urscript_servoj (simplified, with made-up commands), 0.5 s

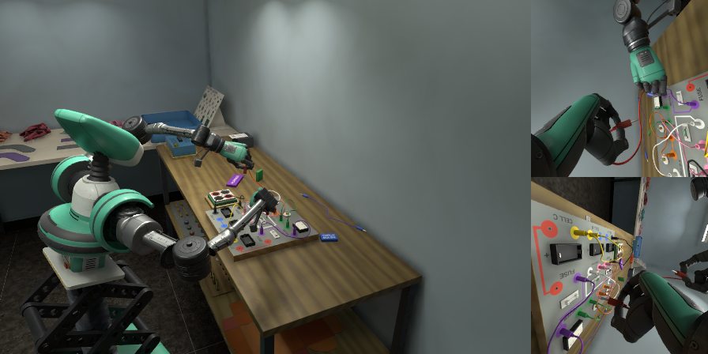R joints 95 85 -73 101 132 -50 -113, 586 -326 962, 78 11 -62, -14 99 0, 0, tips 18 35 106, 19 55 109, 6 45 62, -10 43 55, -22 42 51. L joints 136 0 -95 77 77 -50 8, 577 -210 1095, 64 6 -77, -28 94 -16, 0, tips 19 -35 106, 19 -56 107, 6 -45 63, -10 -44 55, -22 -42 51. Torso joints 148. Base. Camera -282 -1261 1667, 61 68 -41, 74 -67 0
right: servoj([1.6557, 1.4833, -1.2729, 1.7651, 2.2972, -0.8779, -1.9779])
right: rq_move(255)
right: set_thumb([0.018, 0.035, 0.106])
right: set_index([0.019, 0.055, 0.109])
right: set_middle([0.006, 0.045, 0.062])
right: set_ring([-0.010, 0.043, 0.055])
right: set_little([-0.022, 0.042, 0.051])
left: servoj([2.3794, 0.0081, -1.6535, 1.3500, 1.3458, -0.8776, 0.1476])
left: rq_move(255)
left: set_thumb([0.019, -0.035, 0.106])
left: set_index([0.019, -0.056, 0.107])
left: set_middle([0.006, -0.045, 0.063])
left: set_ring([-0.010, -0.044, 0.055])
left: set_little([-0.022, -0.042, 0.051])
set_torso([0.148])
set_base([0.000, 0.000, 0.0000])

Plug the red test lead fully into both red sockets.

right: servoj([1.5167, 1.4791, -1.3495, 1.7288, 2.3939, -0.7748, -2.1928])
right: rq_move(254)
right: set_thumb([0.020, 0.053, 0.095])
right: set_index([0.023, 0.037, 0.096])
right: set_ring([-0.010, 0.044, 0.055])
left: servoj([2.3117, 0.0925, -1.8075, 1.5745, 1.1284, -0.7412, 0.1131])
left: rq_move(254)
left: set_thumb([0.020, -0.043, 0.102])
left: set_index([0.021, -0.049, 0.104])
left: set_middle([0.006, -0.046, 0.062])
left: set_ring([-0.010, -0.043, 0.055])
set_torso([0.149])
set_base([0.000, 0.000, 0.0002])
